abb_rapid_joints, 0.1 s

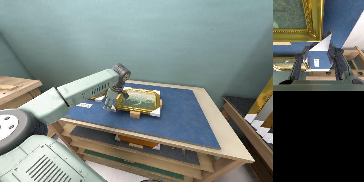R joints -93 109 80 111 90 103 64, 579 343 76, -6 40 -91, -99 -15 0, 57. Torso joints 583. Base. Camera 238 31 480, 77 29 -57, 36 -93 0
MoveAbsJ [-92.6,109.3,80.2,110.9,89.9,103.1,63.7], vmax, fine, tool0;
g_MoveTo 56.9;
Set_torso [583.2];
Set_base [0.0,0.0,0.0];

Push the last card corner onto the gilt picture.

MoveAbsJ [-90.4,109.5,80.7,109.9,89.7,103.3,62.6], vmax, fine, tool0;
g_MoveTo 56.7;
Set_base [-0.1,0.0,0.0];
